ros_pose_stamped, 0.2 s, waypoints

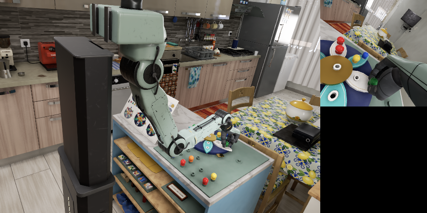R 743 50 59, 5 0 -100, 100 1 5, 12, tips 20 39 148, 31 71 150, 8 70 149, -13 51 68. Base. Camera -307 -632 812, 55 72 -43, 82 -56 11
pose: {position: {x: 0.7426, y: 0.0496, z: 0.0588}, orientation: {x: 0.704, y: 0.710, z: 0.017, w: 0.017}}
gripper: {position: 0.0120}
thumb: {thumb_x: 0.0197, thumb_y: 0.0393, thumb_z: 0.1478}
index: {index_x: 0.0312, index_y: 0.0712, index_z: 0.1496}
middle: {middle_x: 0.0076, middle_y: 0.0696, middle_z: 0.1492}
ring: {ring_x: -0.0135, ring_y: 0.0513, ring_z: 0.0678}
base: {forward: 0.0000, left: 0.0000, turn_left: 0.000}

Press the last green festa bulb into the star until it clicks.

pose: {position: {x: 0.7416, y: 0.0496, z: 0.0457}, orientation: {x: 0.704, y: 0.710, z: 0.017, w: 0.017}}
gripper: {position: 0.0000}
thumb: {thumb_x: 0.0209, thumb_y: 0.0546, thumb_z: 0.1432}
index: {index_x: 0.0297, index_y: 0.0642, index_z: 0.1475}
middle: {middle_x: 0.0073, middle_y: 0.0627, middle_z: 0.1463}
ring: {ring_x: -0.0134, ring_y: 0.0505, ring_z: 0.0683}
